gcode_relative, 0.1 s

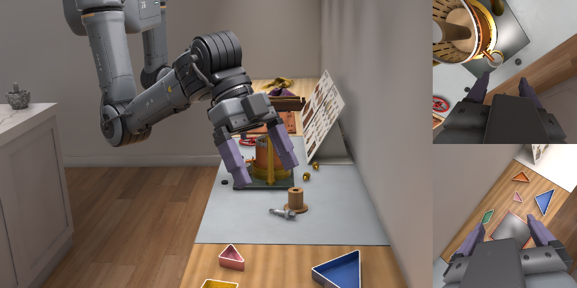R 406 -598 476, 39 -38 -84, -69 -72 0, 94. L 248 530 180, 0 0 -100, -76 -65 0, 66. Base. Camera 431 -1333 758, -13 94 -30, 99 12 -5

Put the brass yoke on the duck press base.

M100 (base) 6.8 21.8 0.0
